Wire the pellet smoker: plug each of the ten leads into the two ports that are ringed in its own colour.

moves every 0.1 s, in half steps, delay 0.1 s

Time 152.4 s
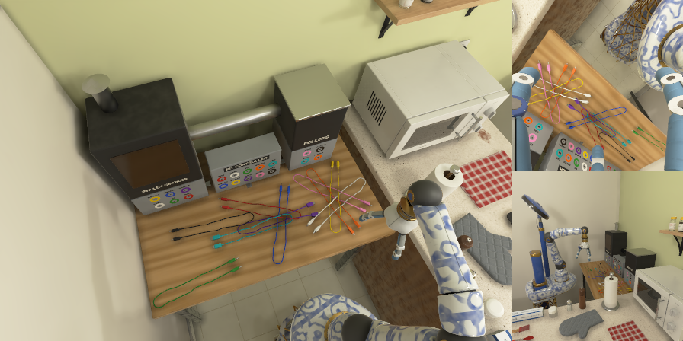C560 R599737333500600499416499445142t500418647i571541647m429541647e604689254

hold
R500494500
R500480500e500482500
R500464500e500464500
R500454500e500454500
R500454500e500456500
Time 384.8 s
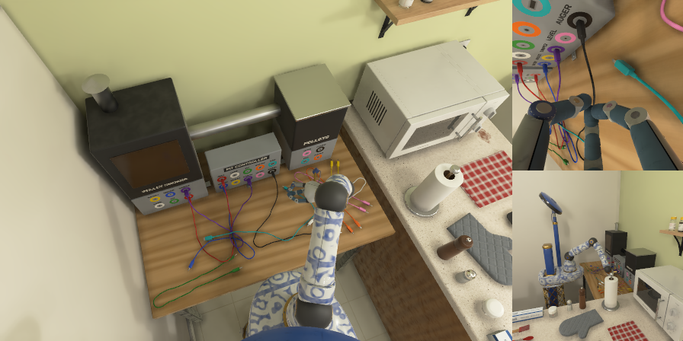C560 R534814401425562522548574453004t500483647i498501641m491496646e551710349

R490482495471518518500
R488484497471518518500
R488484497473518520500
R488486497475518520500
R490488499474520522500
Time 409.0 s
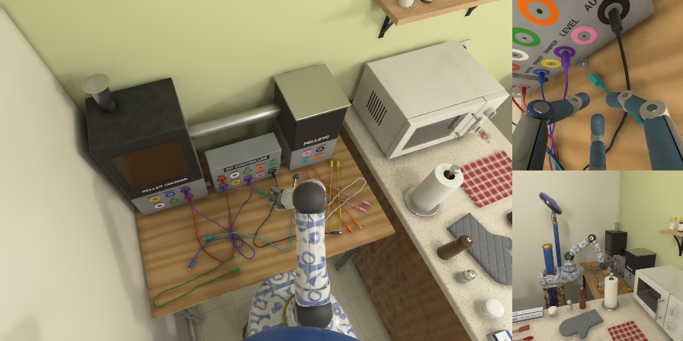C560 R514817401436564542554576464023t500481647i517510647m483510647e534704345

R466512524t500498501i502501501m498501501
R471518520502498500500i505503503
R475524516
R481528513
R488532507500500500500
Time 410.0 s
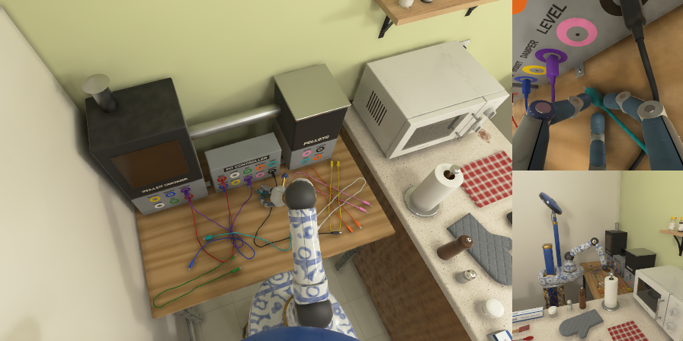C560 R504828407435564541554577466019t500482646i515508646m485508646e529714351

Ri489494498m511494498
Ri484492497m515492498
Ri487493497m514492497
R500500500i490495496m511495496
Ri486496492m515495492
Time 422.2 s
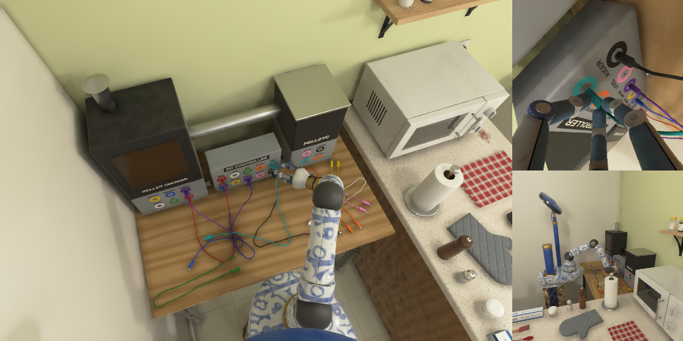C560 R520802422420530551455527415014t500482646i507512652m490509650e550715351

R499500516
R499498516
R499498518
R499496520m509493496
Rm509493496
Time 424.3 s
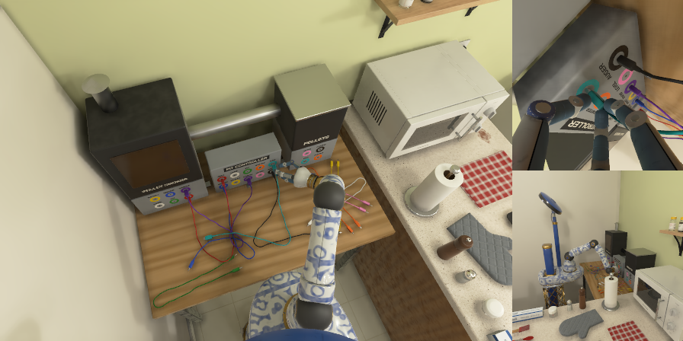C560 R521802424419530551456527414018t500482646i506515652m489513651e551716352

R497498522
R495496522
R495498522
hold
hold
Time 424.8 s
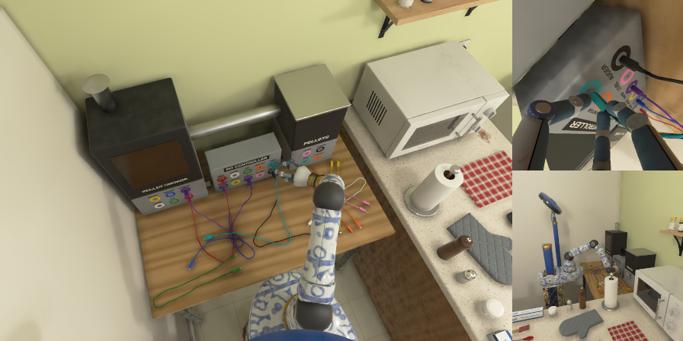C560 R521801424419530551456527414022t500482646i505519652m489516651e551716352

R497500520
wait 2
R495502512
R496502504
R498504498
R502502496
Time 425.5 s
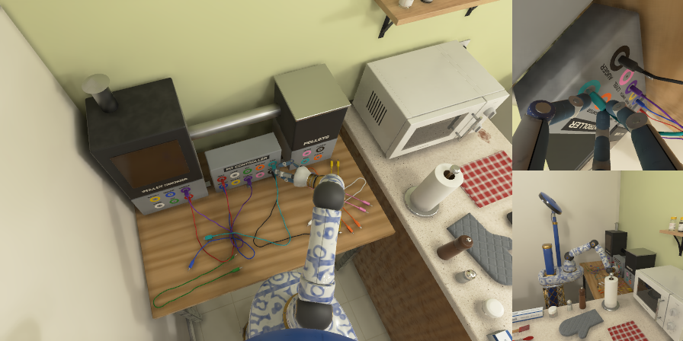C560 R521802424419530551456527414020t500482646i506517652m489514651e551716352

R504500502
R503498510
R501498514
R499498514
R497498516
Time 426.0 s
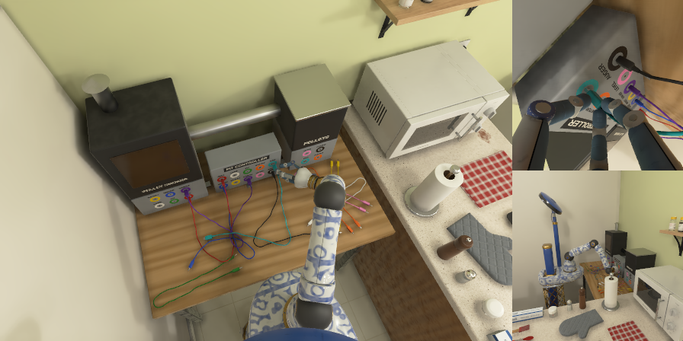C560 R522802423420530551455527415014t500482646i506511652m489510650e551716352

R495498518m509494496
R495500518m509493496
R495502520m509493496
R495500522
R492500524
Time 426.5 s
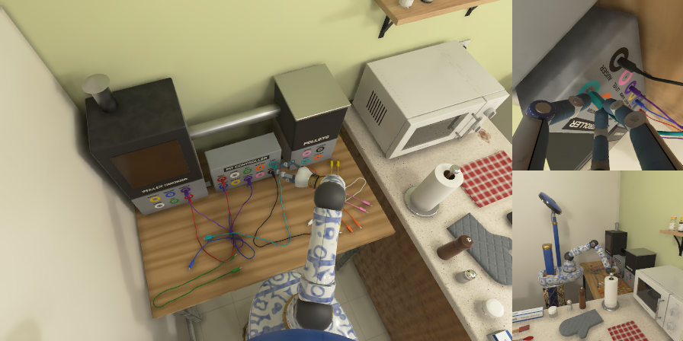C560 R522802424419530551456527414017t500482646i506514652m489513651e551717352

R492498524
R492496524
R492498524
R490500523
hold
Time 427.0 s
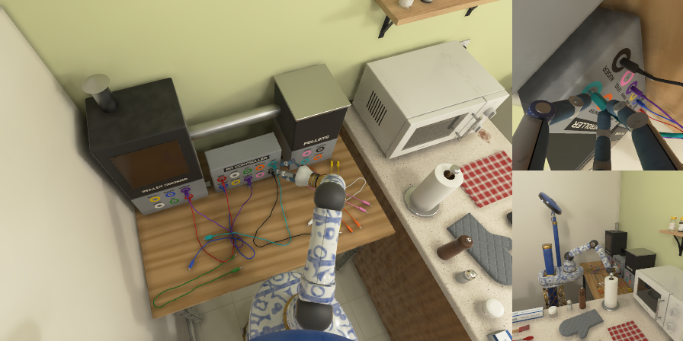C560 R523801425419530550456526414022t500482646i506519652m489517651e551717352

hold
hold
R495500514
R498500504
R500500496
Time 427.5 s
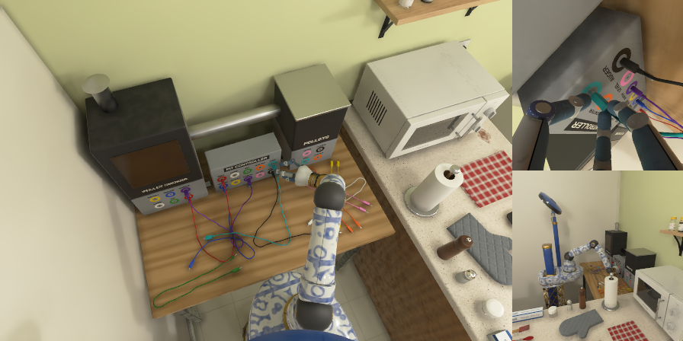C560 R523801425419530550456526414022t500482646i506519653m489517651e551717352

R503498492
R505498488
R507500484i490492495m509498497
R505500488i490494495m508498497
Ri491498496
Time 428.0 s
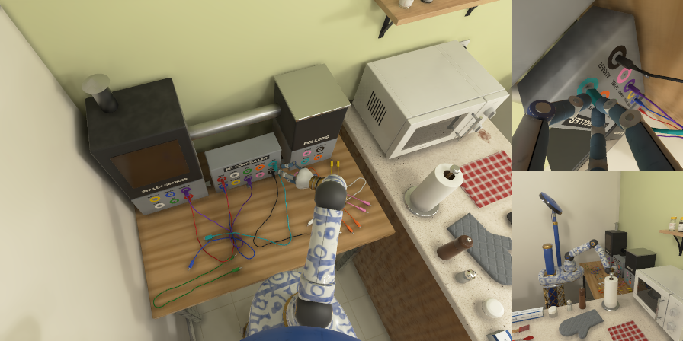C560 R524801421420530552455527415005t500482646i502503650m492506649e552715351

hold
hold
hold
hold
hold
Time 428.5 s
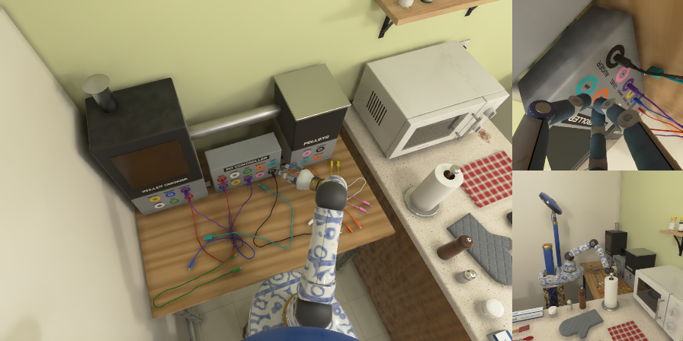C560 R524801421420530552455527415004t500483646i502502649m491506650e552714351

R497498490500496498500t500504500i506504498m497501497
R491496481502492494500t500498500i515508497m491504497
R484494473505486490500i515508498
R476494466507478486500t500496500
R469494458509472483500i505503500
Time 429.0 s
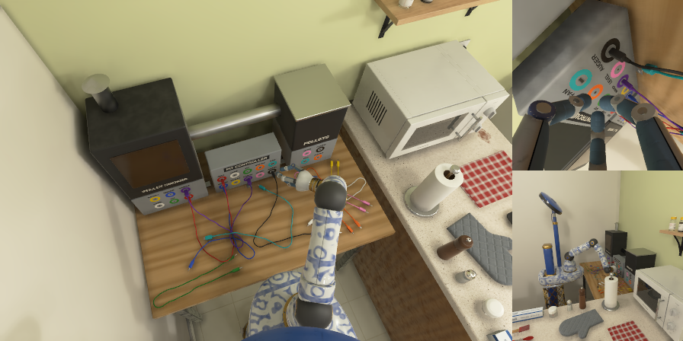C560 R522801417418532548460530413017t500482646i512507646m485509647e551712350

R465494454511470481500
R463494450513468481500
R463496450513468483500
R459496451513468483500
R459496451515468483500
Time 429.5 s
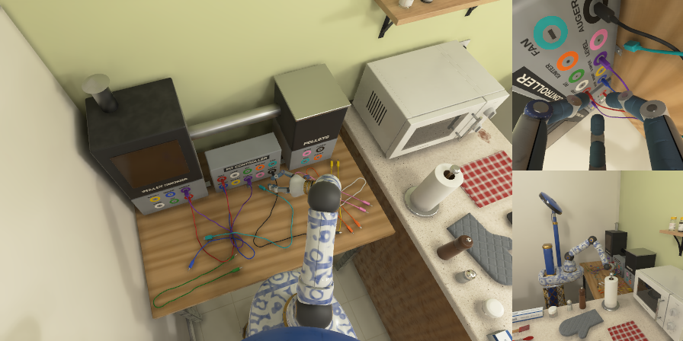C560 R513800404414542530491544411024t500480646i517510646m483510647e545706347

R459498453515468485500
R461500453517468485500e467484488
R459502455517468487500
R457502457519468487500
R459502459519468489500
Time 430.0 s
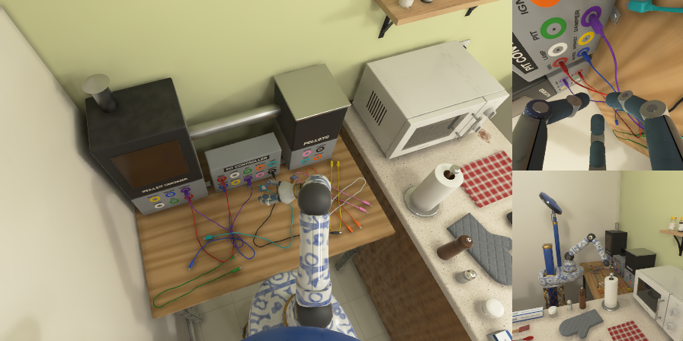C560 R502800391415551512523556420024t500480646i517510646m482510647e537701343

R459504459519468489500
R458506463521468491500
R456506463521468491500
R456508465520470493500
R456508467520470495500
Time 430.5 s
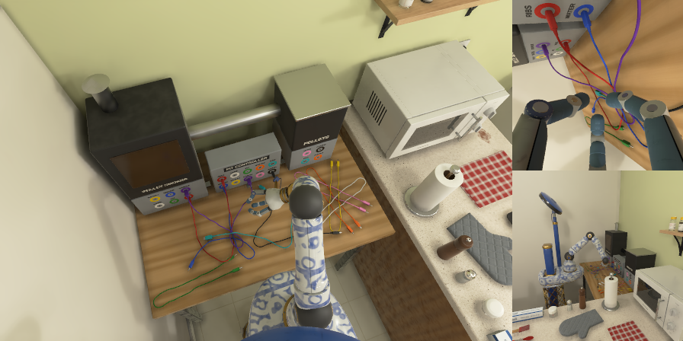C560 R491802380419558497549566443024t500480646i517510646m482510647e530697339

R458510469522468495500
R458512469522468497500
R456514471522470499500
R456516473522470499500
R456518473522468501500
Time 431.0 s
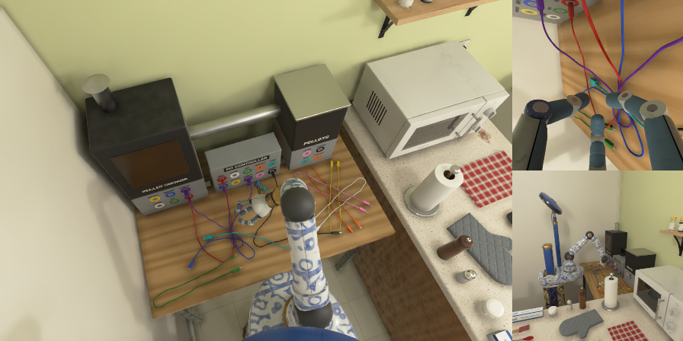C560 R479805372423562487563573473024t500480646i517510646m482510647e524697337

R458520475522468501500
R457524477522470503500
R457526479522470505500
R463528482520472505500
R467528484518476505500
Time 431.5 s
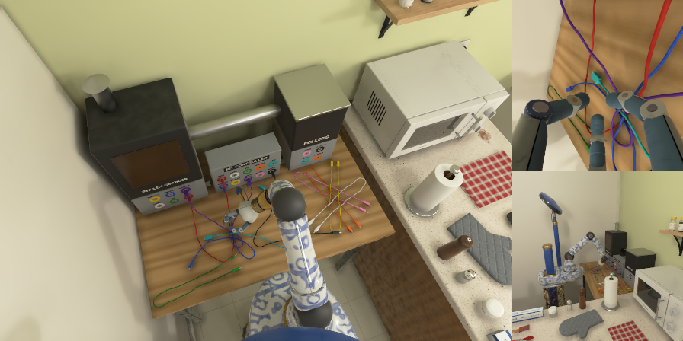C560 R468811365427564478565576507024t500480646i517510646m482510647e519700339

R473528488512486505500
R478526493
R490516495
R496506498
hold
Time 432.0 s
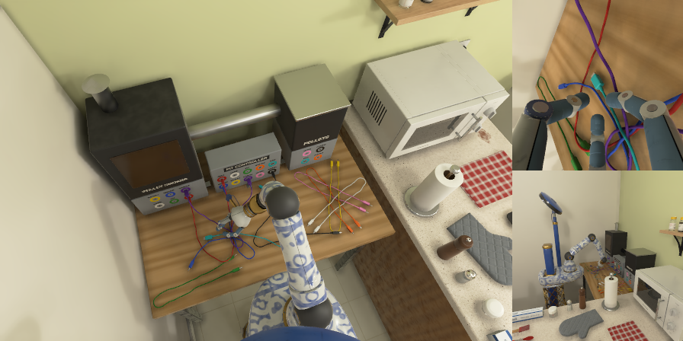C560 R461818362428564475561577521024t500480646i517510646m482510647e515705342

hold
R490500495500502500500t500502500i498499500m503499500
R479504491500506500500t500505498i494496497m507496497
R471508486500510500500t500518491i478487486m522487486
R469512486500512500500t500503499i496498498m505497498
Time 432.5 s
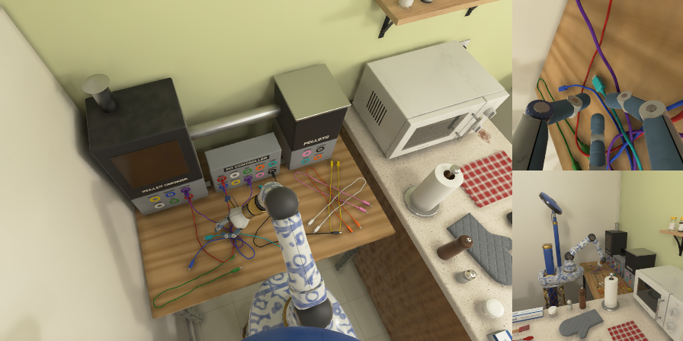C560 R459818361427564476561577520019t500482646i515509646m485509646e515705342

R471518488500512500500t500511495i487492492m514492492
R477522490500512500500t500492505i508506506m491506506e482510501
R482528493500510500500t500493504m491506505
R486530493500506500500t500493503
R492528495
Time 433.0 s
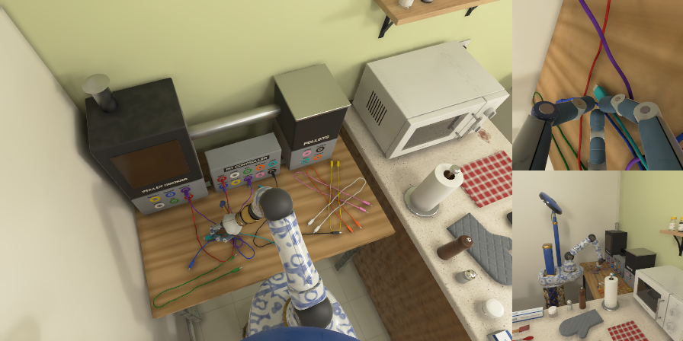C560 R452823359425564483563577514011t500486646i511506645m489506645e511708342

R496520498
R500512500i501501500
hold
hold
hold
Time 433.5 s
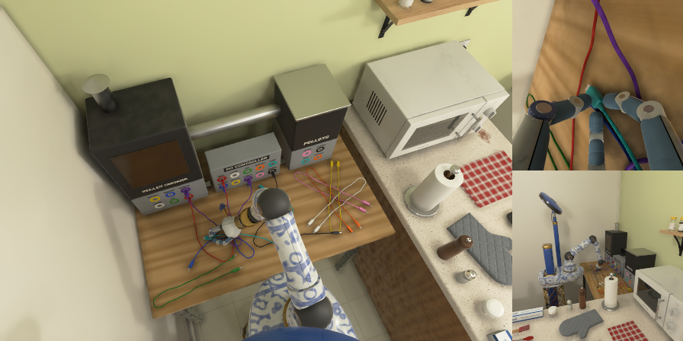C560 R451828358425564484563577513017t500483646i515508646m486506646e510711344

Rt500501500i483491494m512495497
Ri482491495
Rt500501500i483491494
R500498500i483493492m515496494
Ri481493488m520497491
Ri479494485
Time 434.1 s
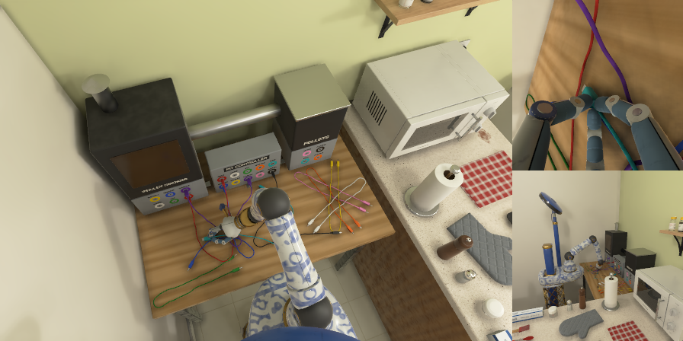C560 R451828358425564484563577513006t500484646i506501646m489501646e509711344

Ri479497485m519498491
Ri478500485
Ri479503485m519498491
hold
hold
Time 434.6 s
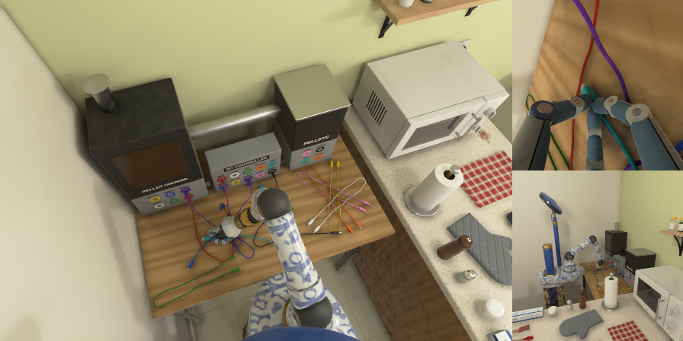C560 R451828358425564484563577513004t500484646i504500643m489501647e510711344

hold
hold
R500494502
R497488508
R495486514
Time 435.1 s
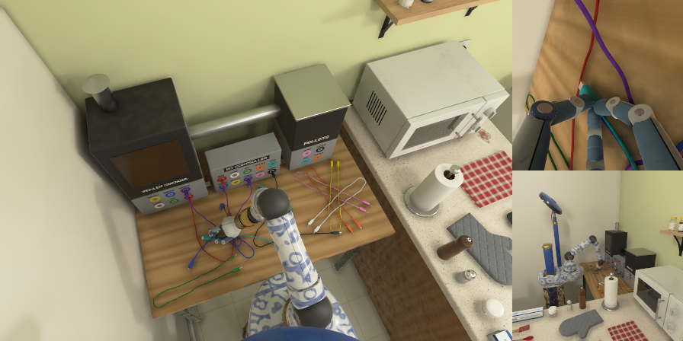C560 R451828358425564484563577513005t500484646i503502643m489502647e510711344

R493486516
R493490516
R495494512
R497496508
hold
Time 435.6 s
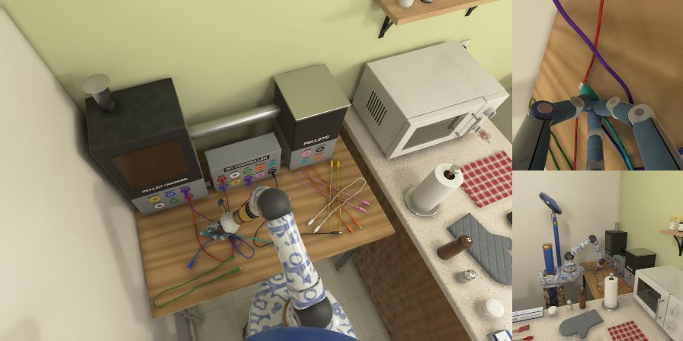C560 R449825362425564484563577513005t500484646i503502643m489502647e510710343

hold
hold
R500512500
R502522498
R502520500
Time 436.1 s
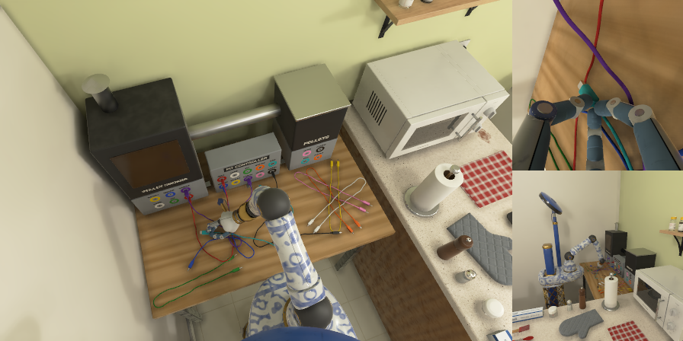C560 R449825362425564484563577513005t500484646i503503642m488502648e509711344

R500512500
R500508500
hold
hold
hold
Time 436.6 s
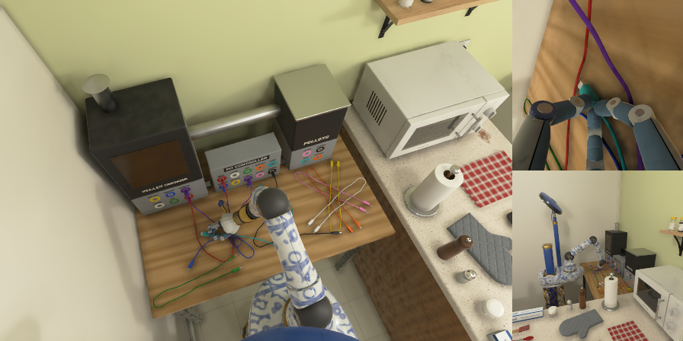C560 R449829362425564484563577513005t500484646i503503642m488502648e509713345

R500498500t500497500i516508505m495508499
Ri518509505m494509498
R500498500i520509505m493510498
Ri514507503m493508500
R500500500i510507503
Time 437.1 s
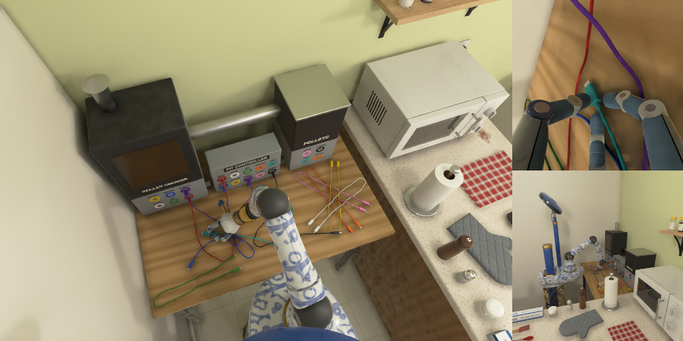C560 R449828362425564484563577513021t500481646i518508646m484509645e509713345

R500500500m496505502
R500500500i504506502
Ri503505502m498504502
Ri501505502m499503502
Ri500505502
Ri499504501m499502502
R500504498500504500500i498504501m500502502
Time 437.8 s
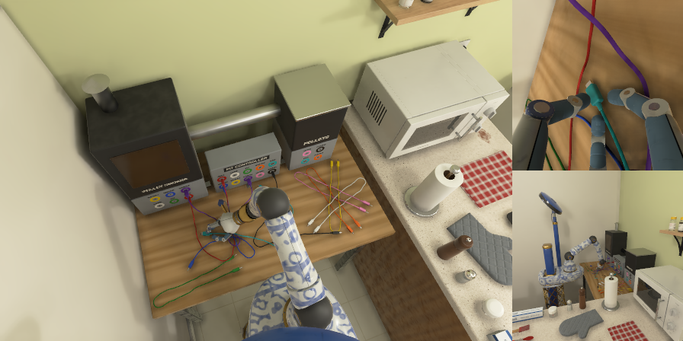C560 R449828362425564484563577513026t500481646i521510648m482511646e509712345

R498504496500512498500i497504501m500501502
R494506494500520498500i496504500
R493506491500522500500i496504500m500502501
R493506491500520500500i496505500m499502501
R493506491498520500500
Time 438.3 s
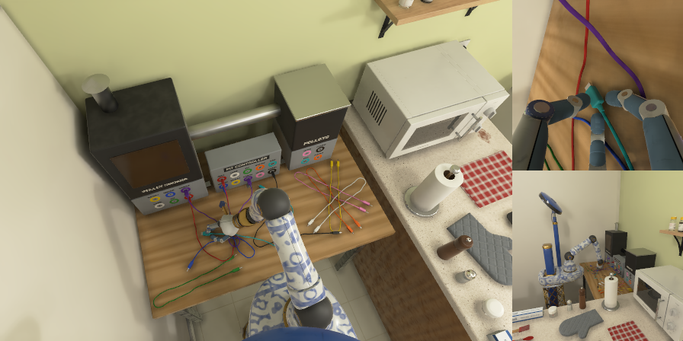C560 R449828362424564494564576506023t500481646i519509647m484509647e509711344

R495506492498516500500i497505500
R496508496i497505500
hold
R498508498
Ri498506500m498504501
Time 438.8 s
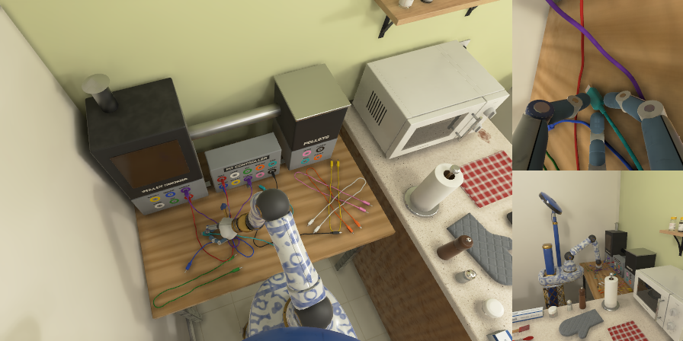C560 R448828361423564501564577499020t500481646i516508646m485508646e509710343

hold
Rm497505501
Rt500503500i482491495m517491495
R498506498500502500500m519491494
hold
Ri488496495m513497495
Ri487499494
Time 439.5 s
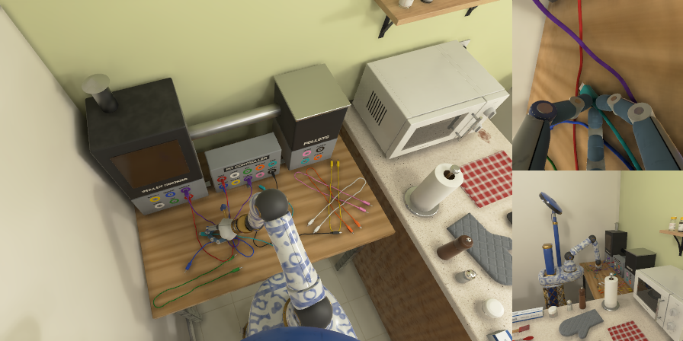C560 R447829361424564502564576499007t500484646i508502646m491501646e508710343

Rt500501500
hold
hold
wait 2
R502486500
R506468502
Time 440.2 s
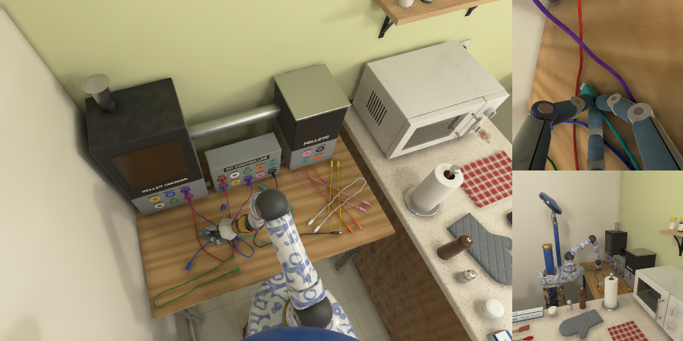C560 R448829361424564502564577499006t500484647i508502646m491502647e508710343

R517450509500506500500
R531438518500512500500
R548434527500520500500
R564438536500524500500
R574446541500526500500
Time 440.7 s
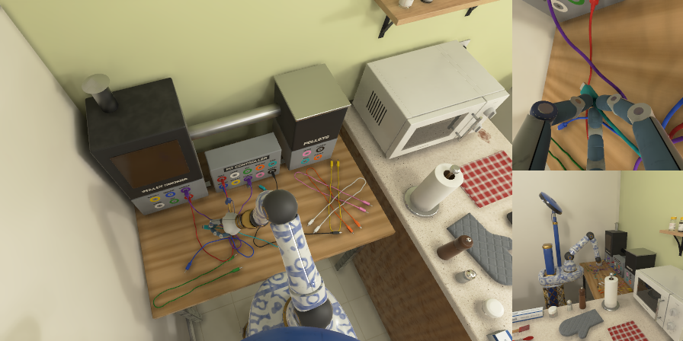C560 R454816365424564509564576493006t500484647i508502646m491502647e515699336

R579454543498528500500
R585464546498528500500
R587472546500526500500
R589478548500526500500
R589484546500526500500
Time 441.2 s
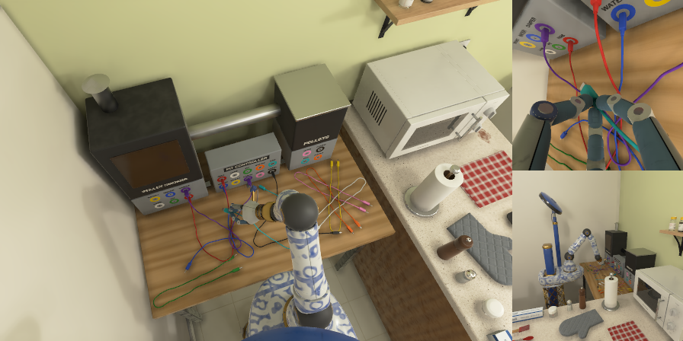C560 R476804377428564527560576477006t500484647i508502646m491502647e526689329

R589488546500526500500
R591492546500526500500
R591496546500526498500
R591500546500526498500
R591504546502526500500
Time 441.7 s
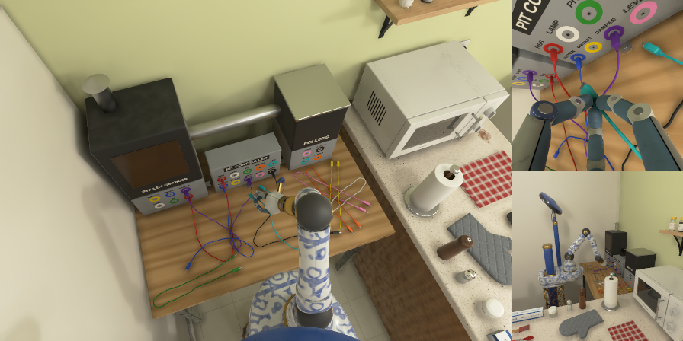C560 R500802389437564543553576463006t500484647i508502646m491502647e534688328

R591506546502526500500
R591510546500526500500
R589514546500526500500
R589518544500526498500
R589520546500528498500
